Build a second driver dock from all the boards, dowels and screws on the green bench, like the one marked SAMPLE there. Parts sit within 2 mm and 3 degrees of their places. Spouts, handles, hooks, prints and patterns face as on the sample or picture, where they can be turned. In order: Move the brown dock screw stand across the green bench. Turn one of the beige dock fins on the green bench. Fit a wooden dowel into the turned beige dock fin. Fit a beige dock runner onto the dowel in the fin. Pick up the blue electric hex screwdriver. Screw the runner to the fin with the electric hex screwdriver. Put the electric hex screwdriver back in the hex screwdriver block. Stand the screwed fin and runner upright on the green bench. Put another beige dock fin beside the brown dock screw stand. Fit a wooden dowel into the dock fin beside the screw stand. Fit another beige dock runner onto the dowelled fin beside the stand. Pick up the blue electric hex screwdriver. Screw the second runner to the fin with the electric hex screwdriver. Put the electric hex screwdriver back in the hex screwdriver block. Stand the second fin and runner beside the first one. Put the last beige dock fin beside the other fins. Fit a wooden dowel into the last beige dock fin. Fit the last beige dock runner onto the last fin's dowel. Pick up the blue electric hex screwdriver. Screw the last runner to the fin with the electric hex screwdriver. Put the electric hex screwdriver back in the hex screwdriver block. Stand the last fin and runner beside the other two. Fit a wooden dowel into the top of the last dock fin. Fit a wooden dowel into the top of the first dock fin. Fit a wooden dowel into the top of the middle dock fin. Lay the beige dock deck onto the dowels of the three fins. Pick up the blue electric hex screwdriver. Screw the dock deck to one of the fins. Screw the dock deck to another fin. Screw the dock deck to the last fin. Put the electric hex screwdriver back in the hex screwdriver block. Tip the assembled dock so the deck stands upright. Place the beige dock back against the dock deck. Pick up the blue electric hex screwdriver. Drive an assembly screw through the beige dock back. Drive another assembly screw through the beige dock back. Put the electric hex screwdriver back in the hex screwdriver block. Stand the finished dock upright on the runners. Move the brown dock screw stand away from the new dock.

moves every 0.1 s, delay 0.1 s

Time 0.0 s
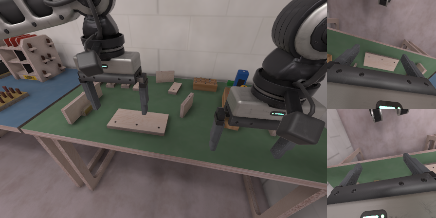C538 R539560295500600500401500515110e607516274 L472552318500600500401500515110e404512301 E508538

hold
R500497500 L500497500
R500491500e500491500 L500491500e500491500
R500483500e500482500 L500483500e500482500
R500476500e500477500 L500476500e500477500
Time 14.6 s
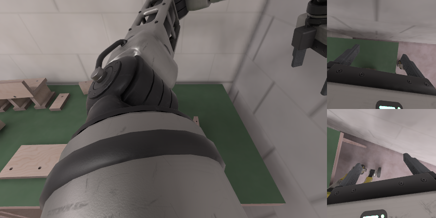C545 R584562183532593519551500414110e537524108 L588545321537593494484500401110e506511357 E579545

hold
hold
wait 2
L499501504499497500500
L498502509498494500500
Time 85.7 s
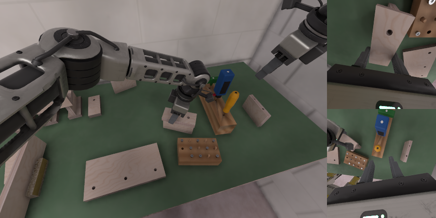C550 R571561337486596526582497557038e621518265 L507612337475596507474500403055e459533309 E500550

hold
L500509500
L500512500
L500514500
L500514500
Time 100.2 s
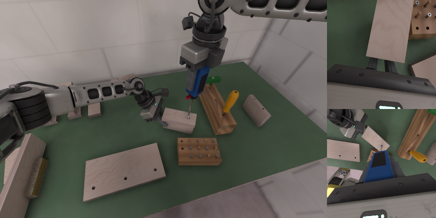C550 R523569333499600501579500562042e587512300 L502627338555582484473500404017e422558301 E500550

hold
hold
hold
R500509500499501500500
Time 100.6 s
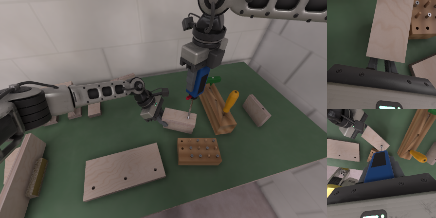C550 R523569333500600501579500562042e587512300 L502627338555582484473500404017e422557301 E500550

R500513500
R500518500
R500521500
R500522500
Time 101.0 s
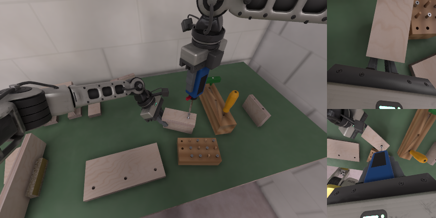C550 R522570333500600501578499562042e587512300 L502627339555582484473500404017e422558302 E500550

R501522500
R501522500
hold
hold
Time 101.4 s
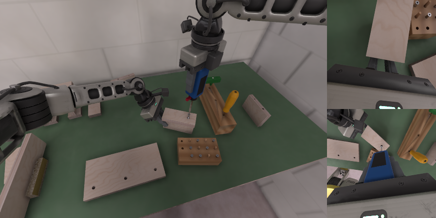C550 R522571333500600501578499562042e587513301 L502627339555582484473500404017e422558302 E500550

R501521500
R501521500
R501521500
R501522500
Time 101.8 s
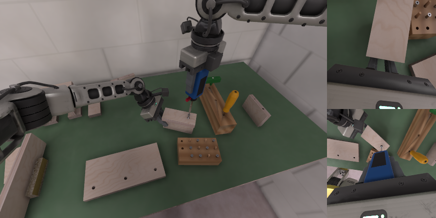C550 R522571333500600501578499563042e587513301 L502627339555582484473500404017e422558302 E500550

hold
R501521500
R501521500
R501522500
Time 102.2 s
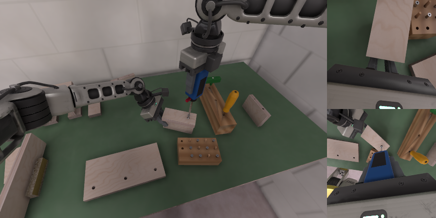C550 R522572333500600501578499563042e587513301 L502627339555582484473500404017e422558302 E500550

hold
R501522500
hold
R501522500
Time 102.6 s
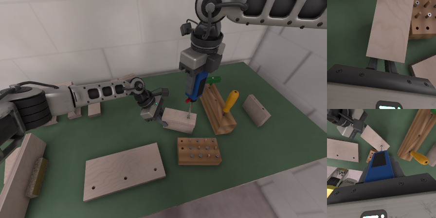C550 R522572333500600501578499563042e587513301 L502627339555582484473500404017e422558302 E500550

hold
R501522500
hold
R501522500
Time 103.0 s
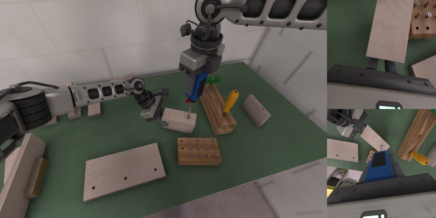C550 R522573333500600501577499563042e587514301 L502627339555582484473500404017e422558302 E500550

hold
R501522500
R501522500
R501522500
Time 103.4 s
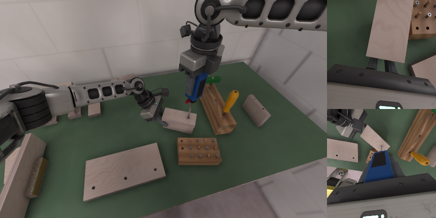C550 R522573333500600501577499563042e587514301 L502627339555582484473500404017e422558302 E500550

R501522500
R501522500
R501522500
R501522500
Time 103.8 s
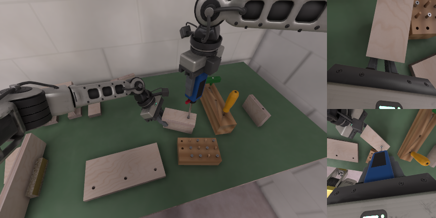C550 R522574333500600501577499564042e587514301 L502627339555582484473500404017e422558302 E500550

R501522500
R501522500
R501522500
R501522500
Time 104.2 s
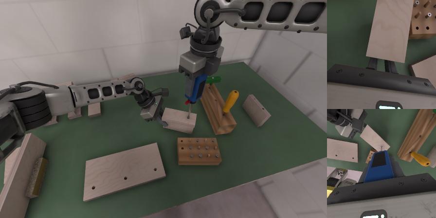C550 R522575333501600501577499564042e587514301 L502627339555582484473500404017e422558302 E500550

R501522500
R501522500
R501522500
R501522500
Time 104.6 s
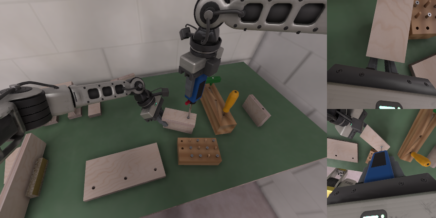C550 R522575333501600501577499564042e587515301 L502627339555582484473500404017e422558302 E500550

hold
R501522500
hold
hold
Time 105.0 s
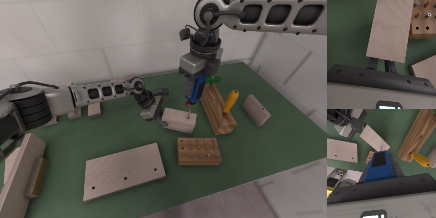C550 R522575333501600501577499564042e587515301 L502627339555582484473500404017e422558302 E500550

R501521500
R501521500
R501521500
R501521500
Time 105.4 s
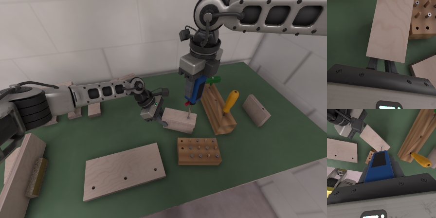C550 R522576333501600501577499564042e587515301 L502627339555582484473500404017e422558302 E500550

R501521500
R501521500
R501522500
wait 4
R501520500
R501518500
R501513500
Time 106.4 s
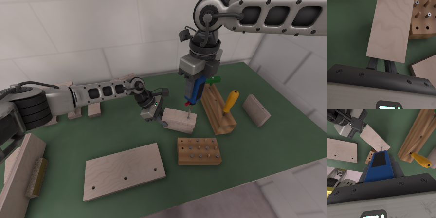C550 R522576333501600501576499565042e586515301 L502627339555582484472500404017e422558302 E500550

R501508500499504501500
R501504500499502501500 L500500500500499500500
R501500500500499501500
R501498500500496500500
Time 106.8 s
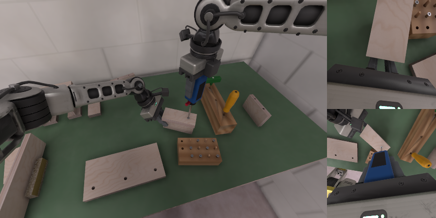C550 R523576332500600500576500565042e587515300 L502627338555582484472500404017e422557301 E500550

R500497500500494500500
R500493500500493500500
R501490500500495500500
R506488504500500500500
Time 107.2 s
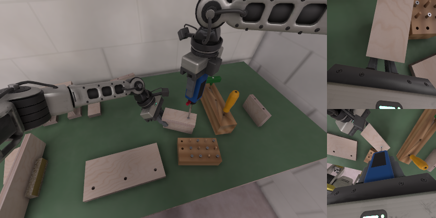C550 R523574332500600500570500571042e587514300 L502627338555582484473500404017e422557301 E500550

R513488509500505500500
R524494516500512500500
R532501522500517500500
R537506525500519500500
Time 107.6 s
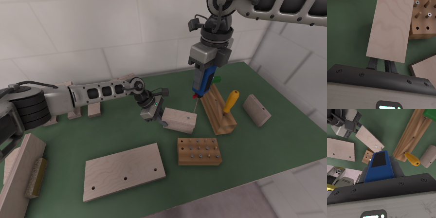C550 R532571339500600500580500560042e591514298 L502627338555582485473500404017e422557301 E500550

R537507526500519500500
R537507526500520500500
R537507526500520500500
R537507525501519500500
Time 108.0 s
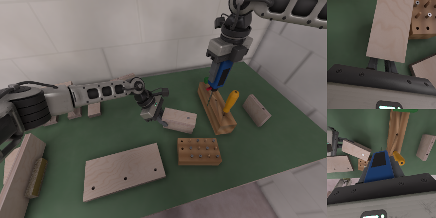C550 R548575350499600499594501534042e595517296 L502627338555582484473500404017e422557301 E500550

R534506523501517499500
R525504517500513499500
R515502511500509500500
R507501505
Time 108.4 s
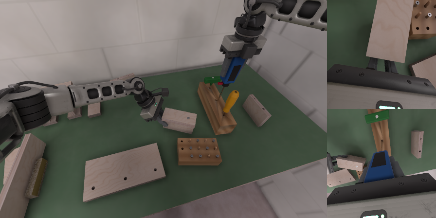C550 R559577357500600500599500515042e596519295 L502627338555582484473500404017e422557301 E500550

hold
hold
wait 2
R499501503
R498503507
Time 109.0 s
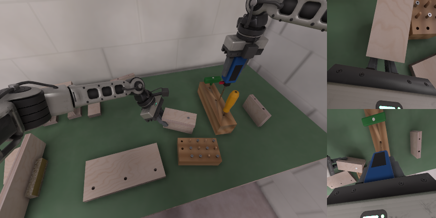C550 R560577358500600500599500514042e596519296 L502627338555582485473500404017e422557301 E500550

R498507510
R498510510
R499511507
R500510503e496500503
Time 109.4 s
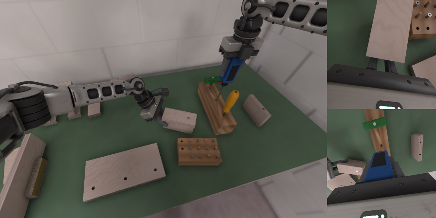C550 R559581362500600500599501514042e592522298 L502627338555582485473500404017e422557301 E500550

R500507501e498501502
R499503500e500501500
hold
R500499500
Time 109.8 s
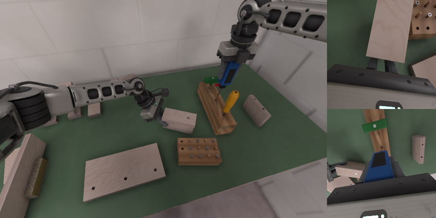C550 R559585362500600500599500514042e592522298 L502627338555582485473500404017e422557301 E500550

hold
hold
R500503500
R500510500
R500519500
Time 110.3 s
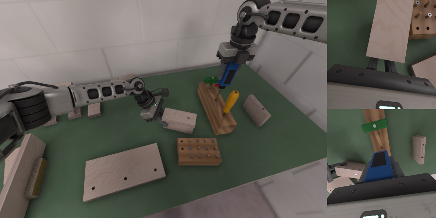C550 R559587363500600500599500514042e592523299 L502627338555582485473500404017e422557301 E500550

R500525500
R500524500
R500520499
R500511499
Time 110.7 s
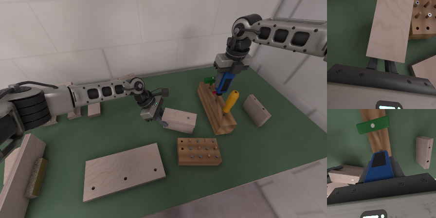C550 R559597363500600500599500514042e591528299 L502627338555582484473500404017e422557301 E500550

R500505500
R500501500
hold
hold
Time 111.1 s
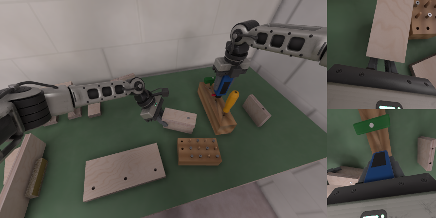C550 R559598363500600500599500514042e591529299 L502627338555582485473500404017e422557301 E500550

R499500499500500500522 L500495499
L500489499
R500500500 L500480501501500497500
R501499500 L499475502502500493500
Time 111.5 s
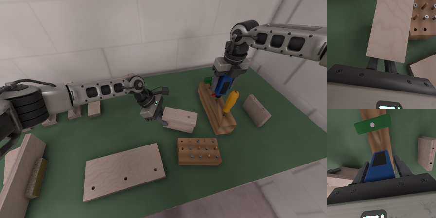C550 R559598363500600500599500514064e591529299 L502623338556582485473501404017e420556301 E500550

R500495500 L500474503504501488500
R500488500 L499476503505501485500
R500477500 L498478503506501482500
R500466499 L498479503507501481500
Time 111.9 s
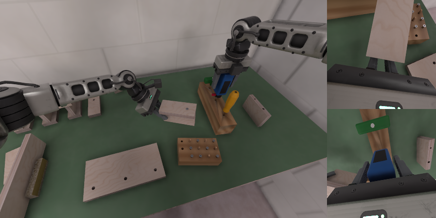C550 R559593363500600500599500514064e591526299 L502613340571570490473513405017e412557297 E500550

R499458499499501501500 L498479503507501481500
R498456498499502502500 L498479503507501481500
R494460497497505505500 L498479504507501481500
R490466495495507509500 L498479503507501481500
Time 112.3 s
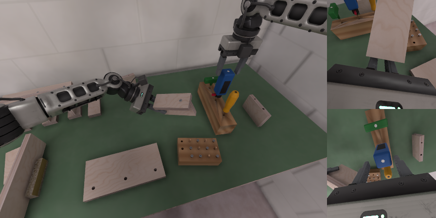C550 R558576362496600498599504510064e592519298 L501604341587548495478530407017e406564290 E500550

R484473492494509512500 L497478503507501482500e496513488
R480479490493510513500 L497478503507501482500e499514489
R477483489493511514500 L497478503507501481500e502515490
R474486488493511515500 L497479502506502481500
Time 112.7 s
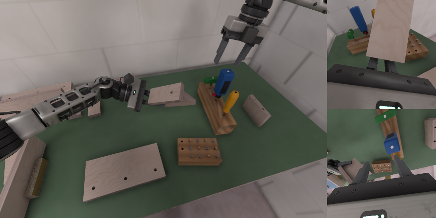C550 R550566358477597491597523495064e593518298 L500595342597524497486545412017e406570285 E500550

R473488487493511515500 L496478502507502481500
R473490486493511514500 L496478502507501481500
R472491486493511514500e509502494 L496478502507501481500
R472492487492512515500e510504493 L496478503507501482500
